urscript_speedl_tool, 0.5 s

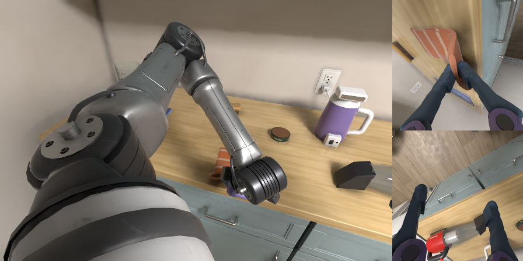R 339 279 136, 0 100 0, -43 0 90, 100. L 92 455 388, -13 74 66, -26 62 -74, 3. Camera 1385, 0 60 80, 100 0 0

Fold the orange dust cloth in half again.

speedl(in_tool([0.000, 0.000, 0.000, 0.00, 0.00, 0.00]), a=5) # right
rq_move(0) # right
speedl(in_tool([0.015, -0.133, 0.042, -0.67, 0.00, 0.25]), a=5) # left
rq_move(255) # left
